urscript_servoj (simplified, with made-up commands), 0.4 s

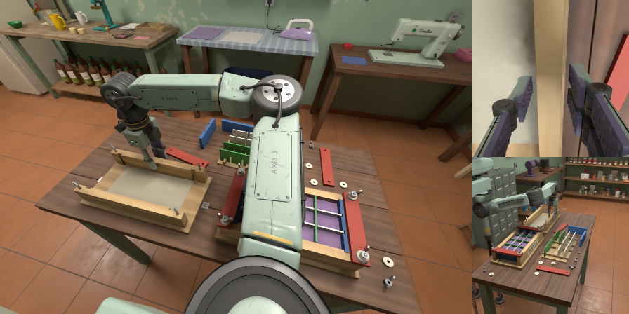R joints 1 106 -91 98 -74 88 6, 563 389 79, 0 -2 -100, 100 1 0, 36. Torso joints 618. Base. Camera 233 21 547, 65 18 -74, 27 -96 0
servoj([0.0117, 1.8562, -1.5920, 1.7128, -1.2897, 1.5274, 0.1100])
rq_move(179)
set_torso([0.618])
set_base([0.000, 0.000, 0.0000])

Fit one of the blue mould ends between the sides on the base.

servoj([0.0862, 1.9097, -1.5196, 1.6343, -1.2296, 1.6128, -0.0085])
